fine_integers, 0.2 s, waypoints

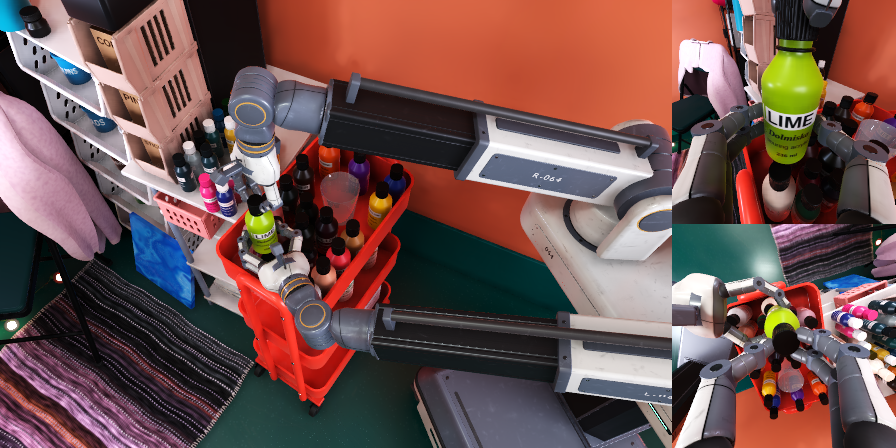R 630 -408 1039, 10 -4 -99, 42 -90 8, 17, tips 0 -17 144, 12 20 146, -12 14 145. L 639 -400 938, 18 -96 -20, -98 -18 0, 47, tips 0 37 145, 12 -26 147, -12 -26 146. Camera 668 143 1763, -18 -52 -83, -95 32 0
63034,-40822,103883,30006,6739,1352,1742,0,-1747,14449,1151,2012,14627,-1151,1397,14540,63890,-39970,93849,15079,-12514,12255,4662,0,3728,14487,1151,-2648,14654,-1152,-2641,14630

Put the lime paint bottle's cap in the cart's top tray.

63106,-41044,104003,27761,13635,1655,271,0,1205,12861,1151,-787,13328,-1152,-409,13735,63890,-39926,93840,15069,-12510,12252,3192,0,316,13331,1152,-60,13756,-1151,-54,13746
